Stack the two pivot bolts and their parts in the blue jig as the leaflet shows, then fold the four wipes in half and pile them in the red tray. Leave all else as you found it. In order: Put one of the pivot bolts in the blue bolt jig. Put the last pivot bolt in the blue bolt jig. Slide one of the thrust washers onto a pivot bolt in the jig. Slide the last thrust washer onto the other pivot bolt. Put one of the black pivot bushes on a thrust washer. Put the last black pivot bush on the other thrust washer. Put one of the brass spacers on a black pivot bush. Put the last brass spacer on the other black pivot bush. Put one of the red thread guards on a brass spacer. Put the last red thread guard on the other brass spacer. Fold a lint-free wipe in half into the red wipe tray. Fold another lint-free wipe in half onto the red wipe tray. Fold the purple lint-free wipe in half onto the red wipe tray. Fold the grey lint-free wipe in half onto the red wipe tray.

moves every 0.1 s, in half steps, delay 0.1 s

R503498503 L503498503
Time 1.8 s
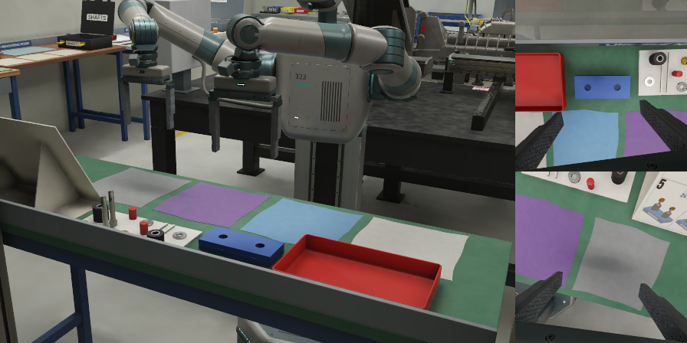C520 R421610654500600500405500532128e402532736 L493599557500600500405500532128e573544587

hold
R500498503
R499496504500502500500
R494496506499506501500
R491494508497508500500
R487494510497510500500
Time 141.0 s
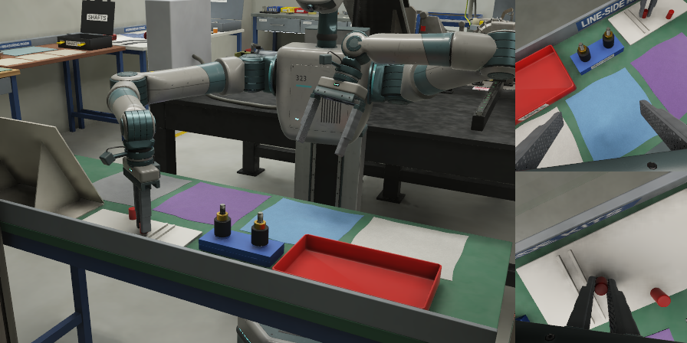C520 R430655575500600500448500585020e408584658 L539607594465589471437500577128e643545585

R501474501
R503466503
R504458501
R510452499
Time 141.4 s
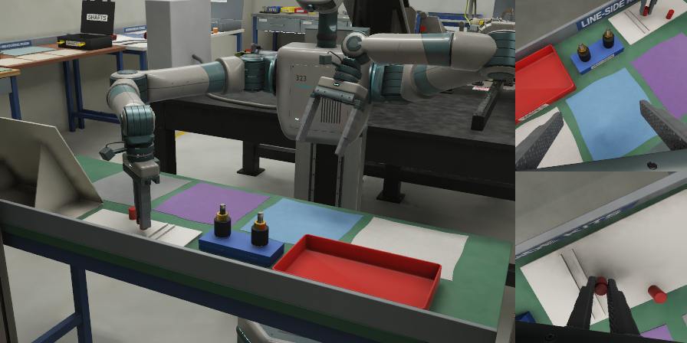C520 R430652575500600500448500585020e408583658 L539607594465589471437500577128e643545585

R520448494
R537450489
R552450485
R565452481
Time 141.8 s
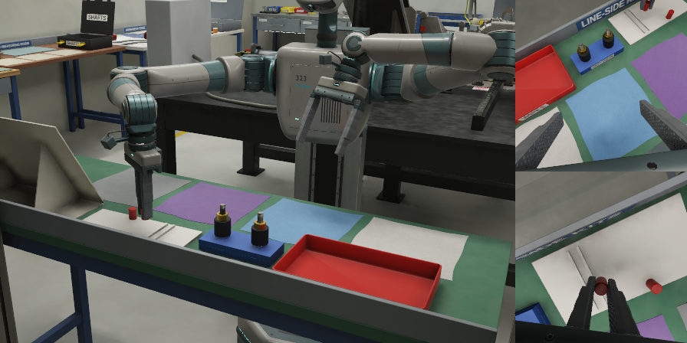C520 R433645574500600500448500585020e409579657 L539607594465589471437500577128e643545585

R575452476
R578452476
R581452476
R582450475
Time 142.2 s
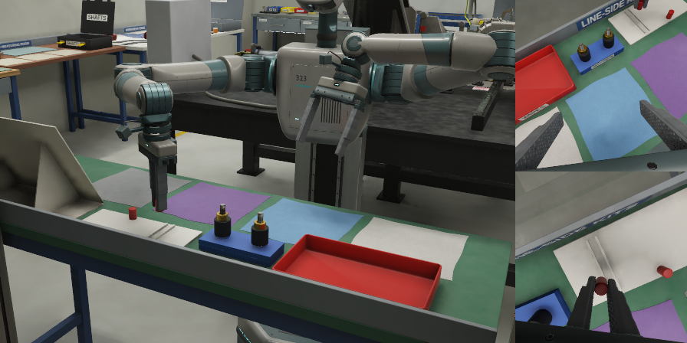C520 R443638571500600500448500586020e414576651 L539607594465589471437500577128e643545585

R582452475
R582452475e548470455
R581454474
R582458475
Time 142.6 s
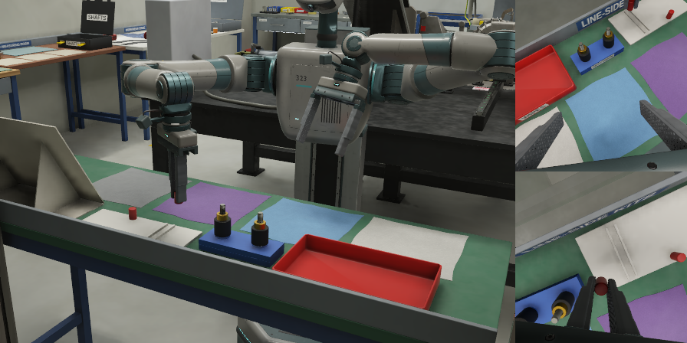C520 R456631567500600500448500585020e420572644 L539607594465589471437500577128e643545585

R585466475
R586476474
R589486474
R592492474
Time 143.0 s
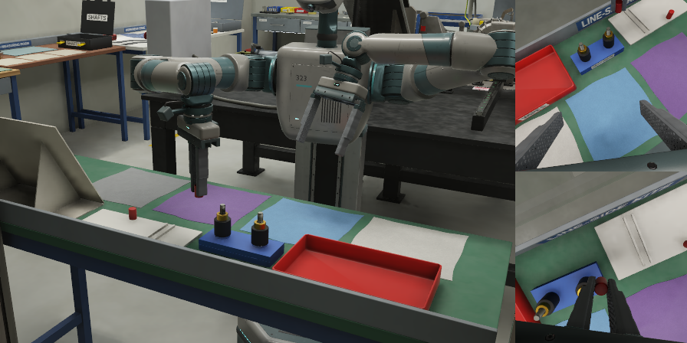C520 R468625562500600500448500585020e428568637 L539607594465589471437500577128e643545585

R592496474
R592498474
R591498475
R588498475
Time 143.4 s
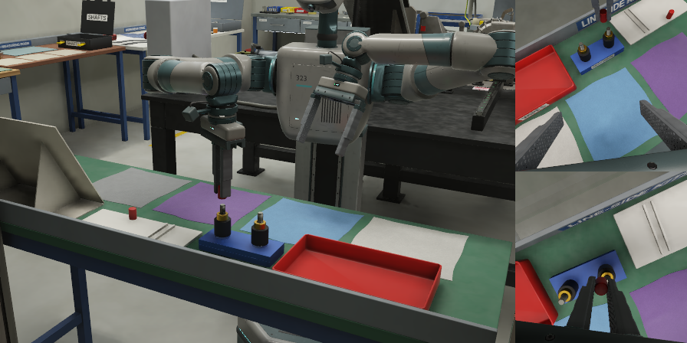C520 R482624558500600501448499585020e438567630 L539607594465589471437500577128e643545585

R582498478
R572498479
R564500482
R551502486
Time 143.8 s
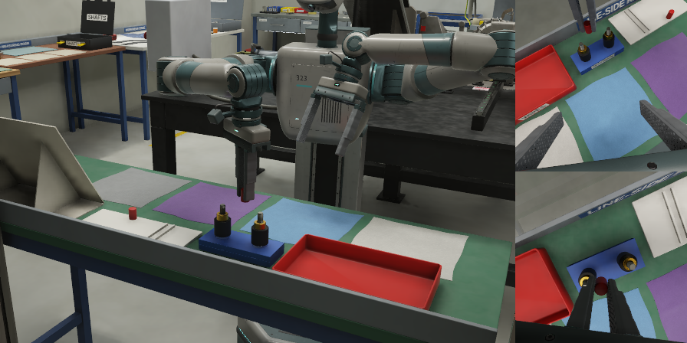C520 R496624554500600501448499585020e448567624 L540607594465589471437500577128e643545585

R538506490
R524512496
R513516499
R504516501
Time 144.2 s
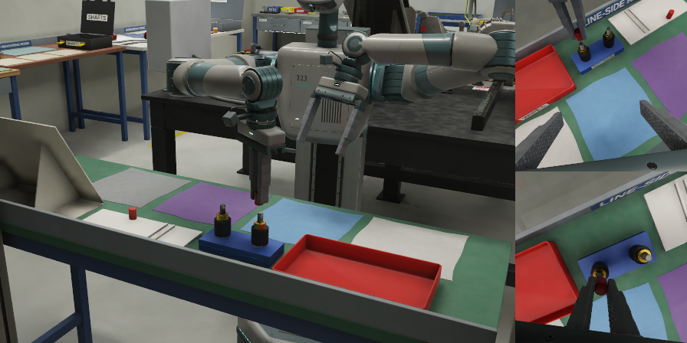C520 R503625552500600500448500585020e454567621 L540607594465589471437500577128e643545585

R501512501
hold
hold
hold
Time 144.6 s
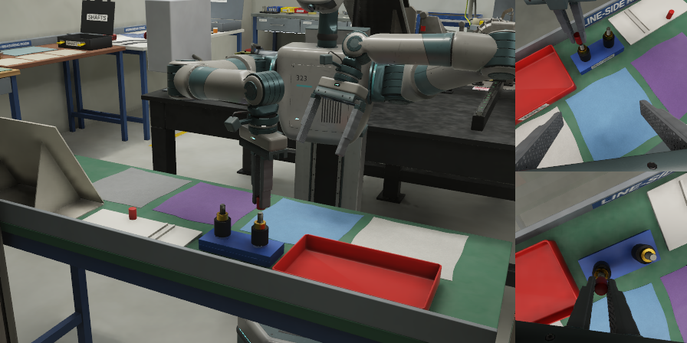C520 R503628551500600500448500585020e455569621 L539607594465589471437500577128e643545585

hold
hold
hold
R496498504
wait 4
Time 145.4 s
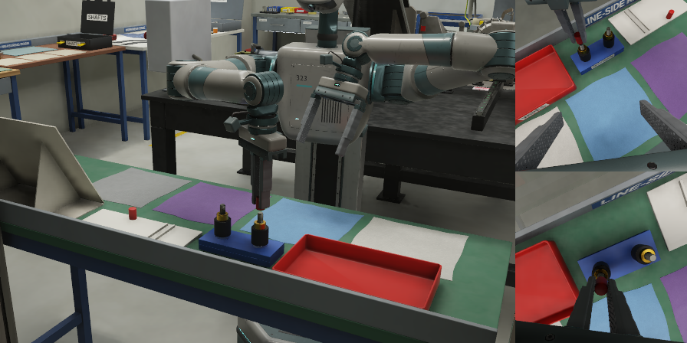C520 R503628551500600500448500585020e454569621 L540607594465589471437500577128e643545585

R500502503
R500506503
R500510503
R500510503
R500510503
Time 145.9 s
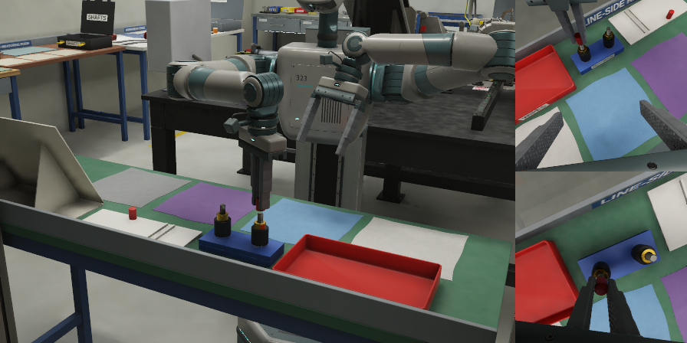C520 R503629551500600500448500585020e454569621 L540607594465589471437500577128e643545585

R500510503
R500512503
R500512503
R499512501
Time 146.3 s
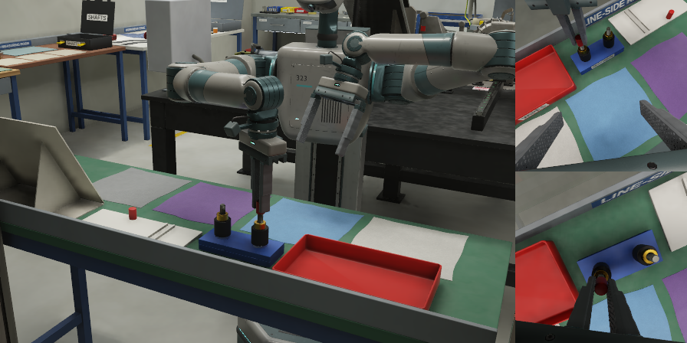C520 R503631551500600500448500585020e454570621 L540607594465589471437500577128e643545585

R499510501
R499510501
R500510503
R500512503
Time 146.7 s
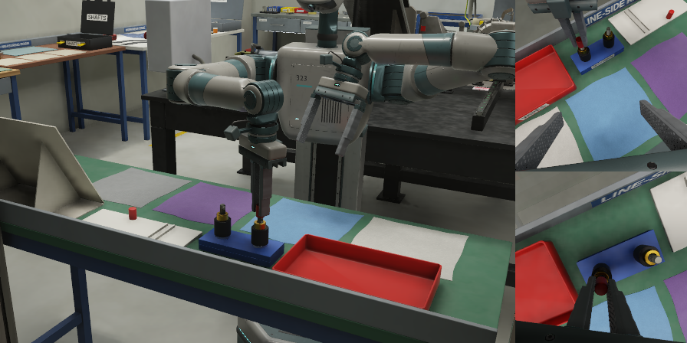C520 R503633551500600500448500585020e454571621 L540607594465589471437500577128e643545585

R499510504
R499510504
hold
R500506503
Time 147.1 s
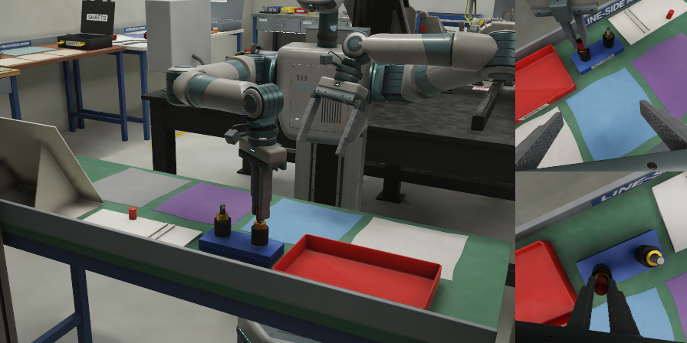C520 R503635551500600500448500585020e454573621 L540607594465589471437500577128e643545585

R499504501
hold
hold
hold
